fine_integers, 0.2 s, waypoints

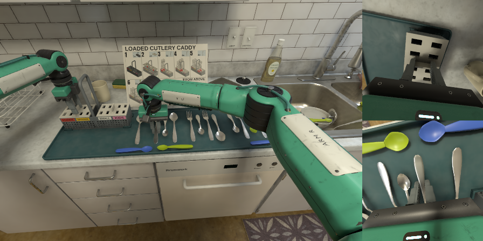R 662 75 932, 0 0 -100, -2 100 0, 12. L 742 412 1005, 0 0 -100, 100 1 0, 35. Base. Head -3 41. Camera 139 -3 1445, 75 -4 -66, -6 -100 0
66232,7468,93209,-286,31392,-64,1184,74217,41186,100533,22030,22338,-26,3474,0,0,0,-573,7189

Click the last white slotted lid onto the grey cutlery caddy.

66225,7425,93236,-292,31397,-55,667,74283,41122,100742,22161,22288,61,100,-34,36,-1,-433,7145
